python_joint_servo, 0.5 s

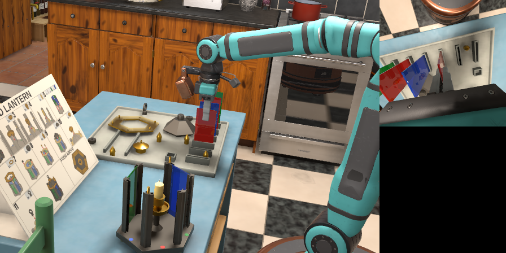R joints 46 -10 118 0 72 -25, 397 -347 122, 0 0 -100, 36 93 0, 3. Camera 789 1118 731, -21 -89 -39, -98 19 8
arm.servo_j([0.802, -0.166, 2.053, 0.002, 1.256, -0.435])
arm.gripper.move(0.003)

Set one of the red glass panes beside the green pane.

arm.servo_j([0.798, -0.184, 1.969, 0.002, 1.358, -0.431])
arm.gripper.move(0.000)
